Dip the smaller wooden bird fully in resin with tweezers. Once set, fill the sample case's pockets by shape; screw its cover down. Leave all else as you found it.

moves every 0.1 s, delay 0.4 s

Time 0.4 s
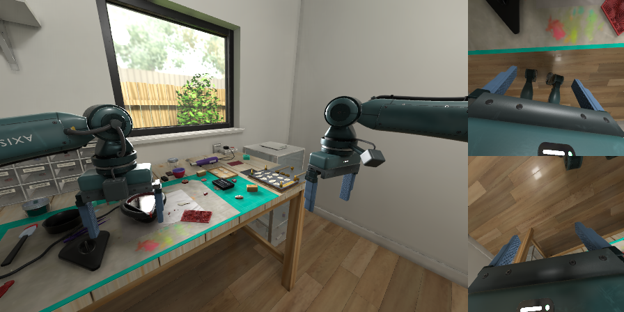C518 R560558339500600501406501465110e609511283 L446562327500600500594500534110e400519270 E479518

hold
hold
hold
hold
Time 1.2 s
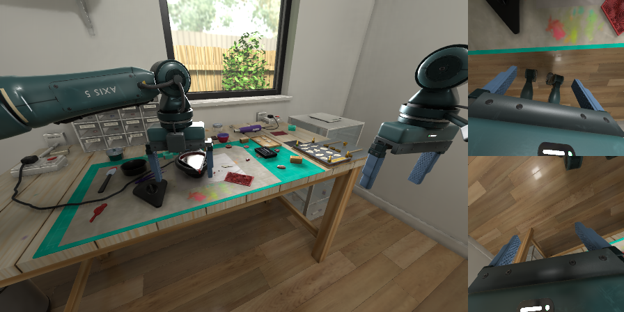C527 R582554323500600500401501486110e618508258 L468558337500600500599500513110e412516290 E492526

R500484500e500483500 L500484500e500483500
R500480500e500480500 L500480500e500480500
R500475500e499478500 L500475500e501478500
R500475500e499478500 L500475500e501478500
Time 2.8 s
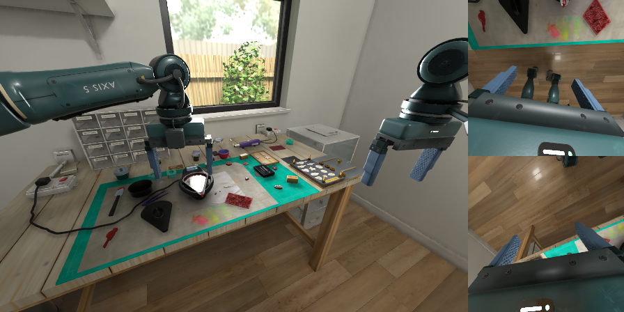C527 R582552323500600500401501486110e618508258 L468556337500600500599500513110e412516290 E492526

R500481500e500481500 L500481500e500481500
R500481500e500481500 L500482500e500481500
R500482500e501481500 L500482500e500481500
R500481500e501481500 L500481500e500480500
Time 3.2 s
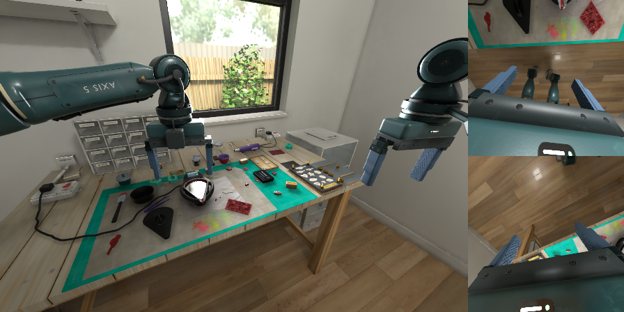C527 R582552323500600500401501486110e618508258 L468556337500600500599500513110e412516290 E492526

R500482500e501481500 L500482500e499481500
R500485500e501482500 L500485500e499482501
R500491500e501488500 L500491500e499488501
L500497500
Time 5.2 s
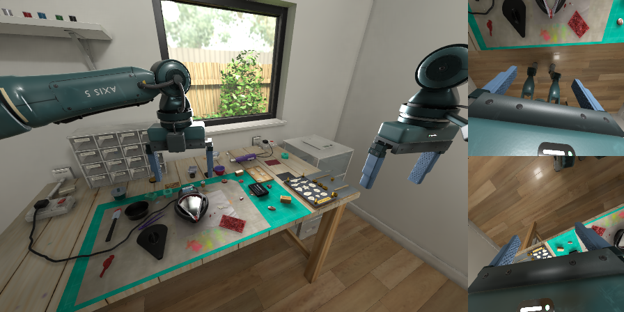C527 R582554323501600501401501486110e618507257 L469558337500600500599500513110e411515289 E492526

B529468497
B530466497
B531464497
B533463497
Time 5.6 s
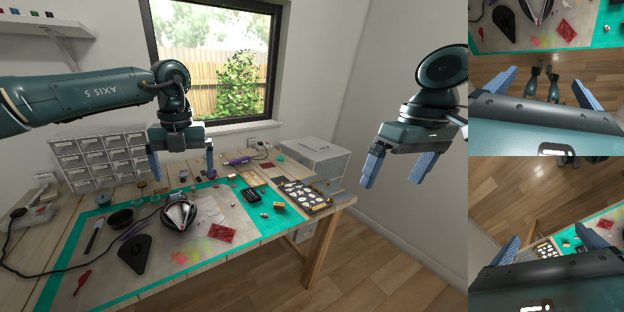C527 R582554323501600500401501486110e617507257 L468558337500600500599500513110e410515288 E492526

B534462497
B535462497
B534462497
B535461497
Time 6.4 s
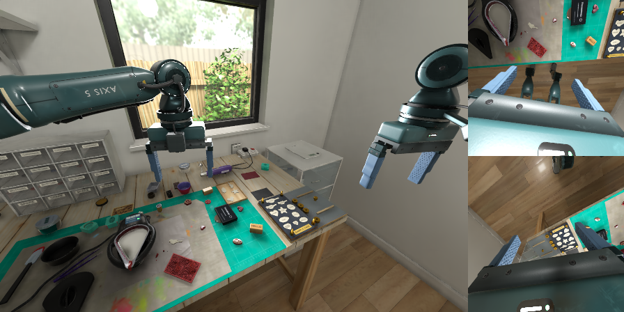C527 R582554323501600500401501486110e617507256 L469558337500600500599500513110e410515288 E492526

B532464497
B530466497
B529467498
B528469498
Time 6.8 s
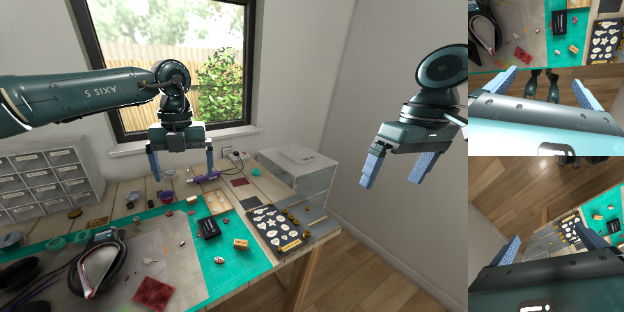C527 R582554323501600500401501486110e617508256 L469558337500600500599500513110e410515288 E492526

B526471498
B523474498
B521477498
B519479498
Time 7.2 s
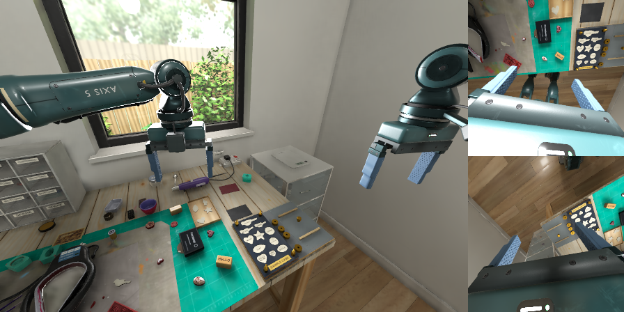C527 R582554323501600500401501486110e617507257 L469558337500600500599500513110e410515288 E492526

B516482498
B513485499
B511488499
B508491499
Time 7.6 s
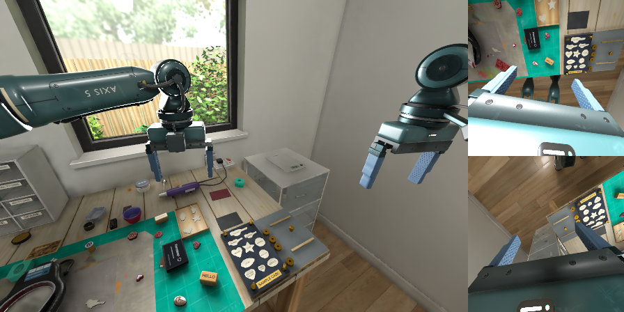C527 R582554323500600500401500486110e617507257 L468558337500600500599500513110e411515289 E492526

B505494499
hold
hold
hold
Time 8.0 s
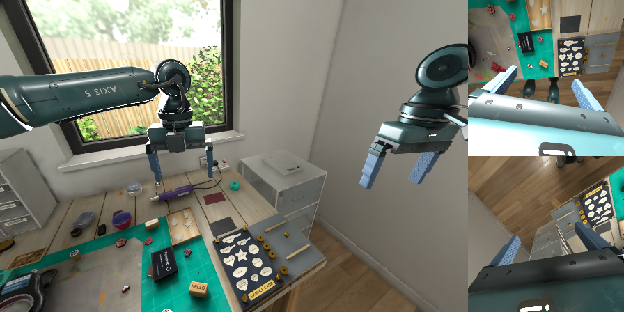C527 R582554323500600500401500486110e618507258 L468558337500600500599500513110e411515289 E492526

hold
hold
E502500
E515504
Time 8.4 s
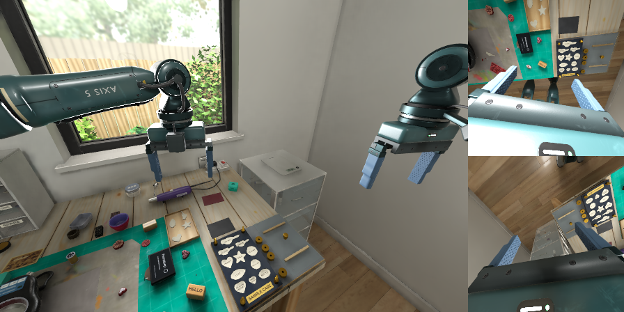C527 R582554323500600500401501486110e619507258 L469558337500600500599500513110e412515290 E492526

E542511
E576520
E607527
E628533
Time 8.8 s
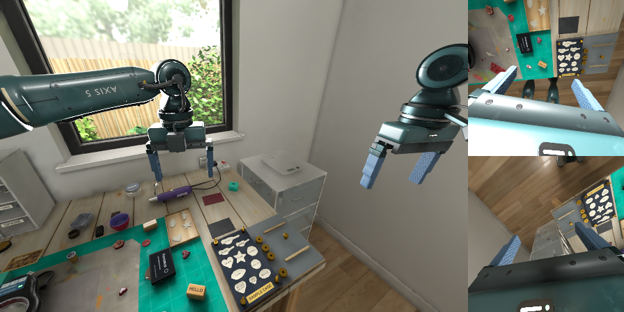C527 R583554323500600500401501487110e619507258 L469558337500600500599500512110e412515290 E492527

E633534
E623532
E598525
E563516
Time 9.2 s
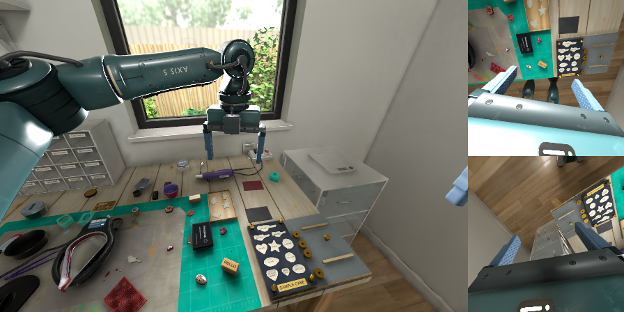C532 R609552290501600500402501520110e622506217 L506556341500600500598500479110e437513316 E511531

hold
hold
hold
hold
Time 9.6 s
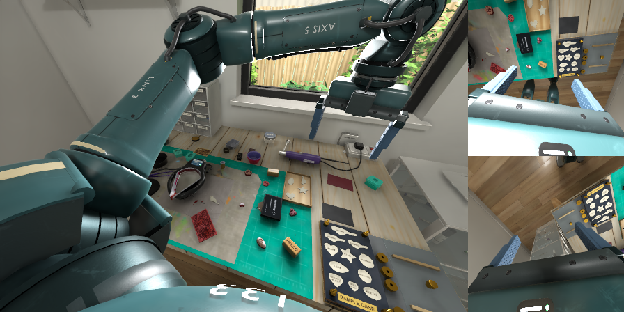C539 R626549229501600500424501565110e601503159 L560553323500600500575500434110e487511335 E540539

hold
hold
hold
hold
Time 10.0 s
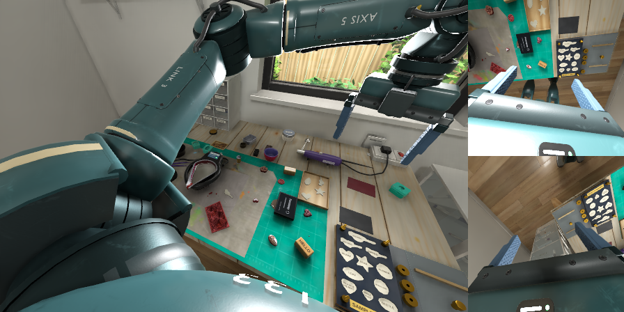C540 R625549220501600500429501570110e595502152 L567553319500600500571500429110e495510336 E545540

L500501500498498499500
L500502500495496498500
L500503501493494497500e492504506
L501504501491492495500
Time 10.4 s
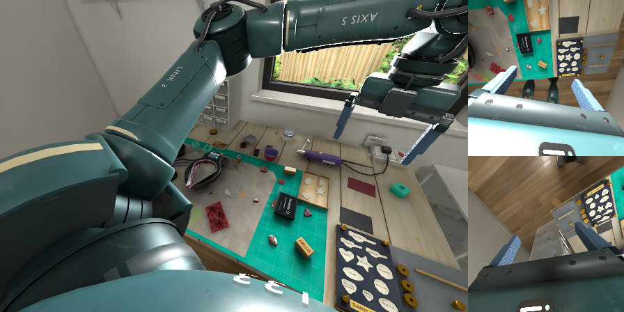C540 R625549220501600500429501570110e595502152 L567553319500600500570500429110e495510336 E545540

L501504502488490494500e485505509
L501504502485488494500e482507510
L501503503482484493500e479510512
L502502505480482492500
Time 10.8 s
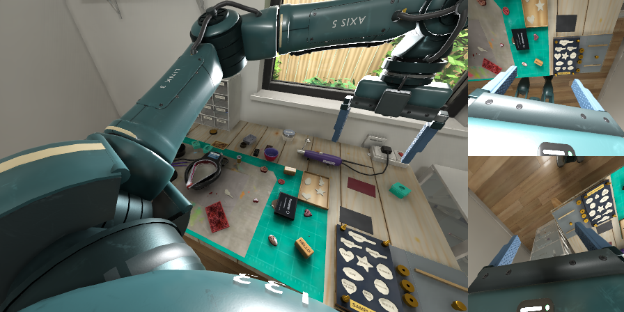C540 R625549220501600500429501570110e595502152 L567554319504600492575492434110e493512337 E545540

L503499508478479492500e473514513
L503496511475476492500e469514512
L502493517473473491500e465515511
L501491524470470491500e461518510
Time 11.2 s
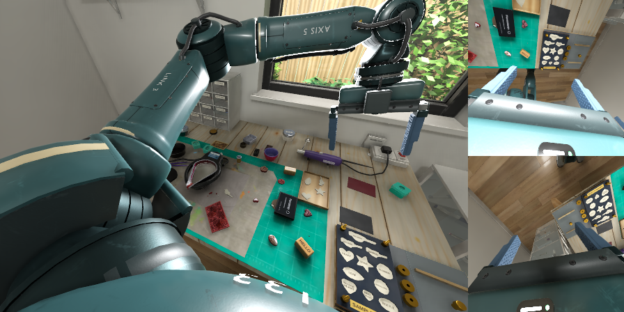C540 R625549220501600500429500570110e595502152 L567556320518594470585470456110e486515342 E545540

L500488532468467492500e459518507
L497487540466465492500e458520505
L492486551464462492500e455522502
L485488562463460492500e451520497
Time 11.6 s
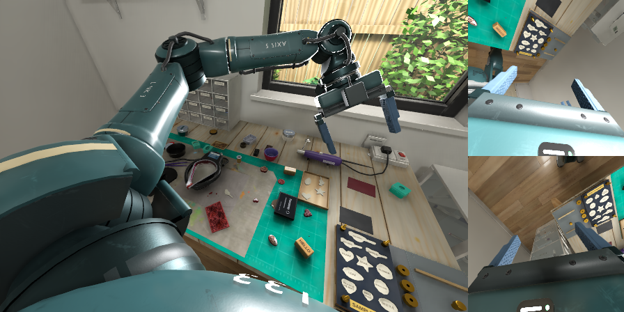C540 R625549220501600500429500570110e595502152 L569553326544574449587451506110e472521347 E545540

L475492574461458492500e450520493
L463498582459457491500e451517489
L449506589457455491500e449517484
L434516590457454491500e450516479
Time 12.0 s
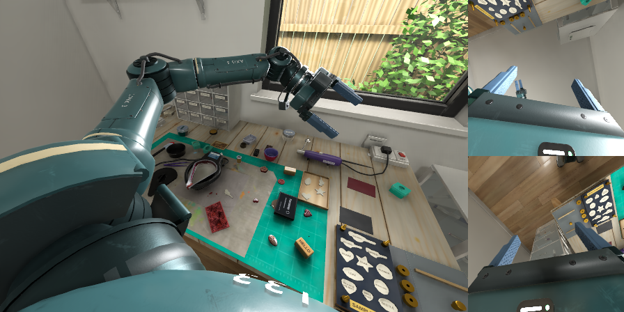C540 R625549220501600500429500570110e595502152 L566548345579539453560464572110e454530350 E545540

L419525587458453490500e451513474
L402536581458451489500e452511470
L388542571460450488500
L386535555466451488500
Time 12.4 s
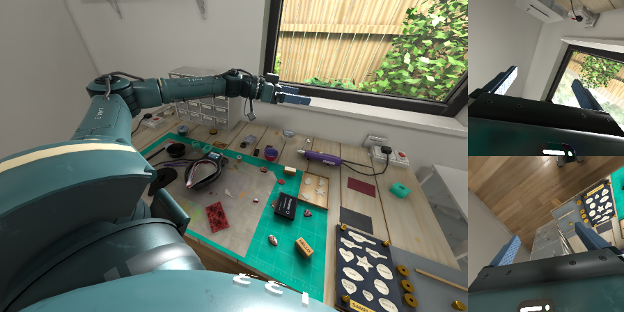C540 R625549220501600500429500570110e595503152 L548548382599512500498519598110e432538345 E545540

L397518538475455490500
Re500500500 L413506522482461493500e477501474
L420504511484465495500
L424507500484468496500
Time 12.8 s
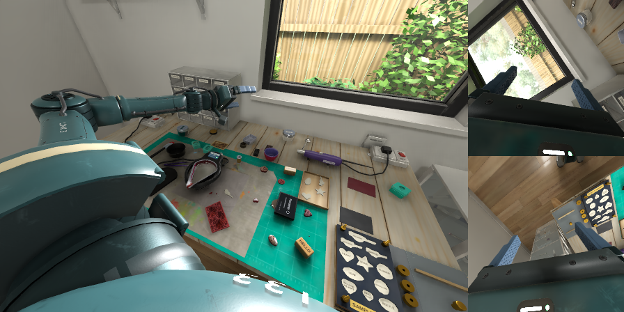C540 R625549220501600500429500570110e595502152 L504564416578515561449573546110e411543332 E545540

L429511492482470498500
L444513490481474499500e495499490
L461517491479479500500e501503501
L474523492476483499500e507504511
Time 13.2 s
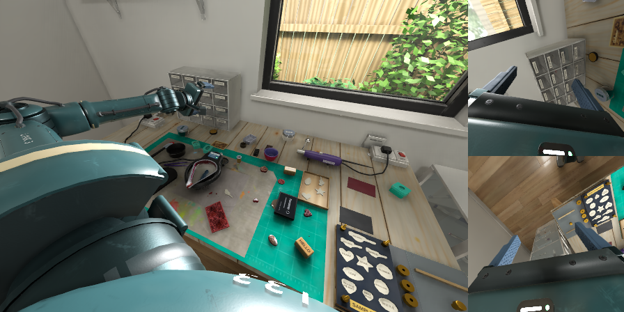C540 R625549220501600500429501570110e595502152 L465567424535531588448585491110e399543320 E545540

L478533489473484498500e510502515
L479540484471484496500e510500515
L481541480472484495500e510500514
L483538478473486495500
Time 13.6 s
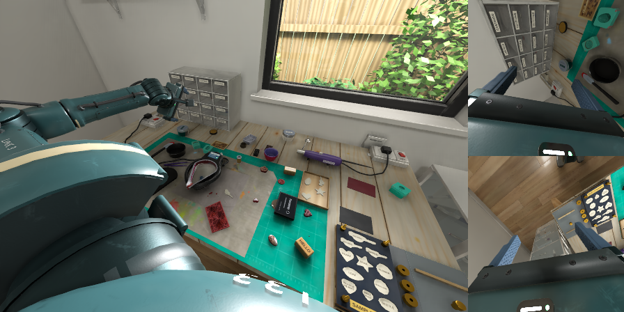C540 R625549220501600500429501570110e595502152 L443575420504558581461576448110e396543315 E545540

L488530477475488495500
L492523477478489495500
L495518479480490495500
L497513481483492496500
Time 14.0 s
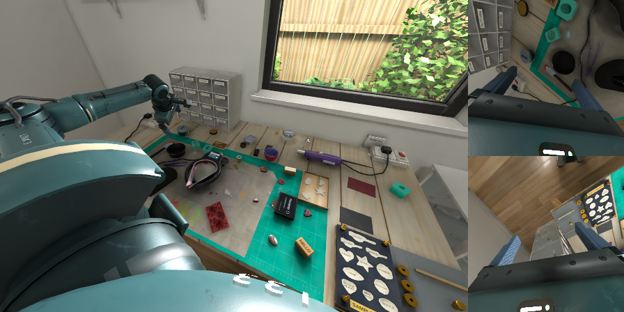C540 R625549220501600500429501570110e595502152 L434592413493586550482548414110e400543321 E545540

L500509483486494496500
L500506486489495497500
L500504490491496497500
L501502493493498498500
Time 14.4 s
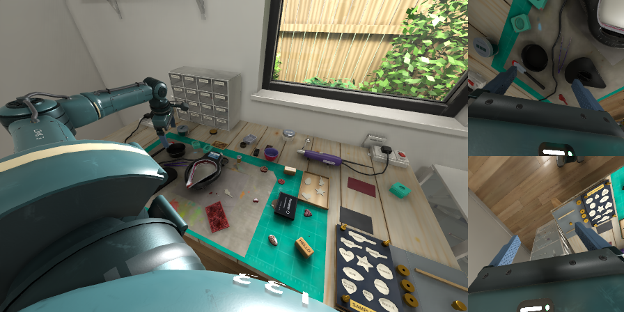C540 R625549220501600500429501570110e595502152 L430602404495598518499518402110e403543325 E545540

L501501496496499499500
hold
hold
L500508500500500500460
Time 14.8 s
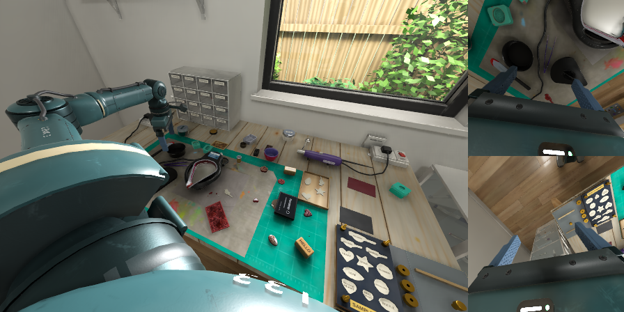C540 R625549220501600500429501570110e595502152 L430604399499600502506502400110e405543327 E545540

L500517500500500500460
L500521500500500500460
L499521499500500500460
L500521500500500500460
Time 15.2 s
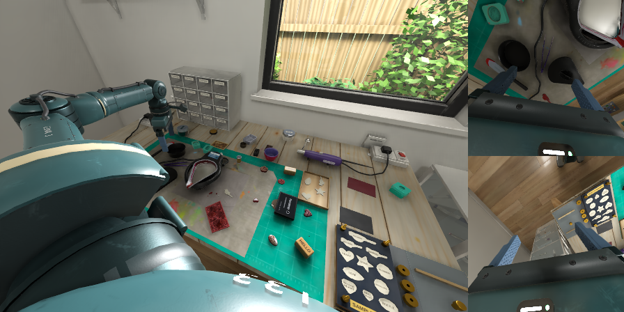C540 R625549220501600500429501570110e595502152 L430605398500600500507500400110e406543328 E545540

L500522500500500500460
L500522500501500500460
L499522500501500500463
L499520500
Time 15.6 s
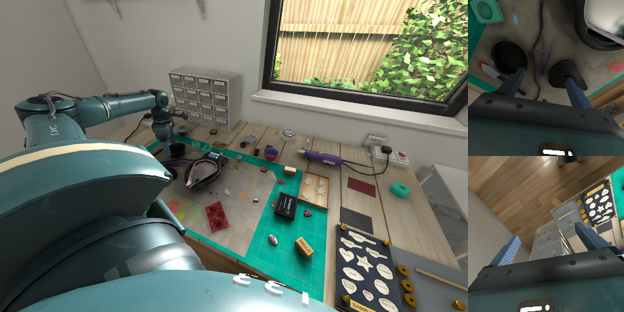C540 R625549220501600500429501570110e595502152 L430614398500600500507500400078e407543329 E545540

L500519500
L500518500
L500515500
L500508500
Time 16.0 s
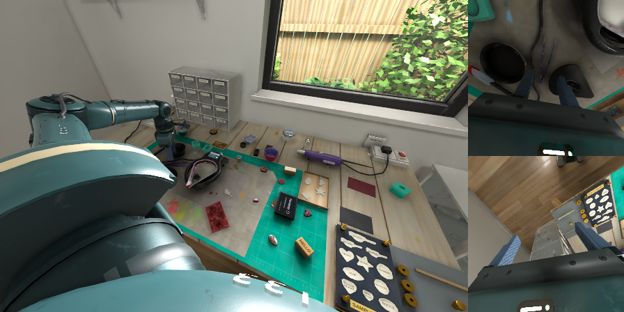C540 R625549220501600500429501570110e595502152 L430624398500600500507500400042e409544330 E545540

hold
hold
L500500500
hold
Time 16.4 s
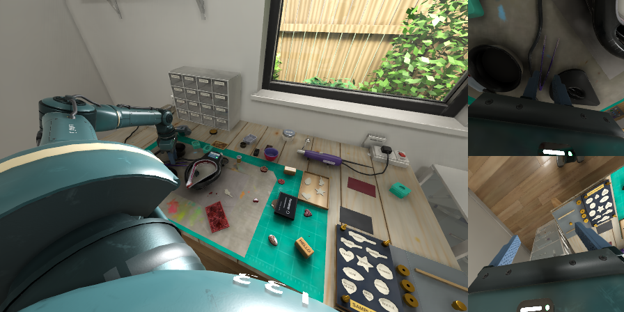C540 R625549220501600500429501570110e595502152 L430631398500600500507500400027e411545332 E545540

hold
L500501500
L501503500
L501505501499499499500
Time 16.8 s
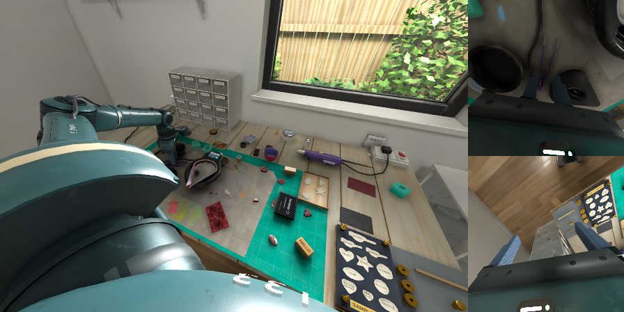C540 R625549220501600500429501570110e595502152 L430631398500600500507501400027e411545333 E545540

L501505502
L500505502
L500505501
L500505500500499500500
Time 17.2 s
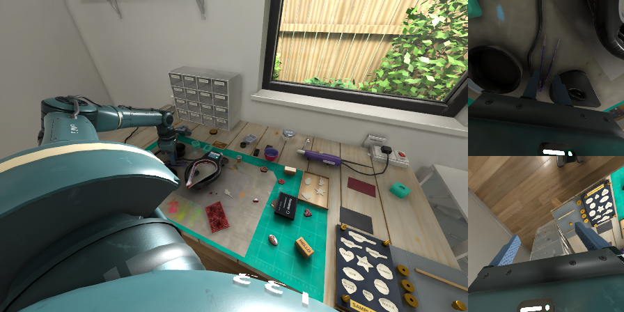C540 R625549220501600500429501570110e595502152 L431632398500600500507500400027e411545333 E545540

L500505500
L500505500
L501505500
L501505500
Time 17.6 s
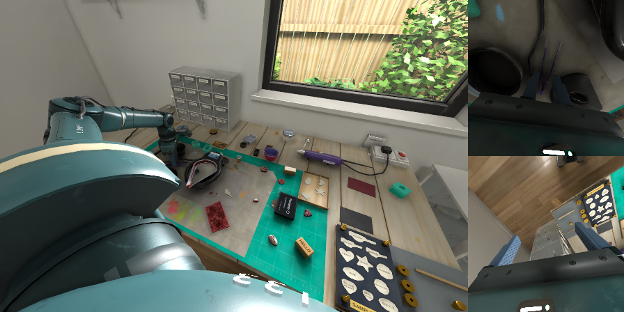C540 R625549220501600500429501570110e595502152 L431634399501600500508500400027e413546334 E545540

L500505500
L499505500
L500505500
L500500500
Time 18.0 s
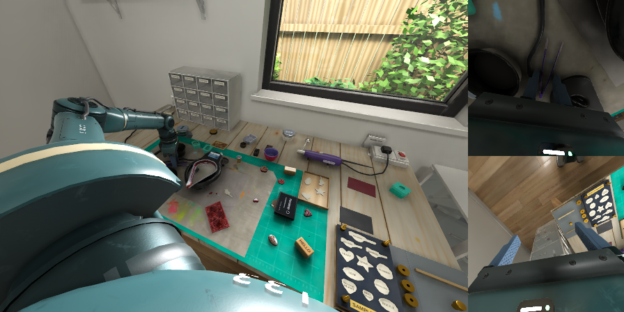C540 R625549220501600500429501570110e595502152 L431636399501600500509499400027e414546335 E545540

hold
hold
hold
hold
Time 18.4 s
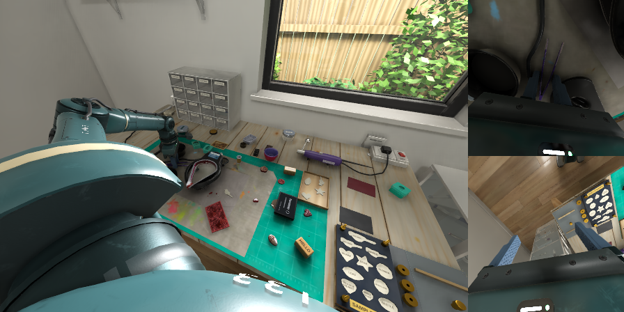C540 R625549220501600500429500570110e595502152 L431637399501600500509500400027e415547336 E545540

hold
L500500500500500500490
hold
hold
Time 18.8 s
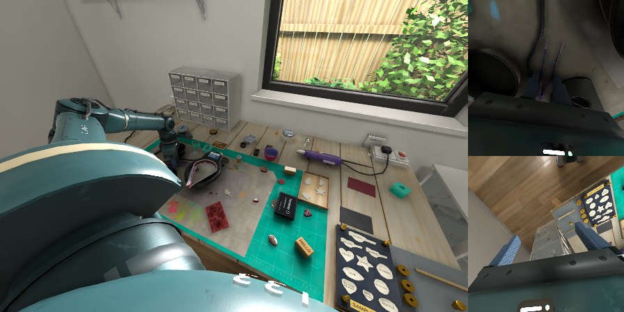C540 R625549220501600500429501570110e595502152 L431637399501600500509500400027e415547335 E545540

L500500500500500500497
hold
hold
hold
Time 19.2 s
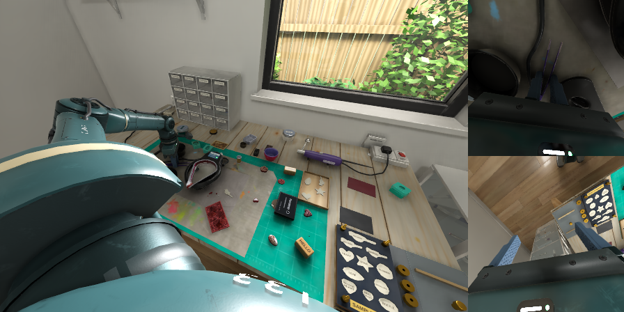C540 R625549220501600500429501570110e595502152 L431637399501600500509500400017e415547335 E545540

hold
hold
hold
L500489500
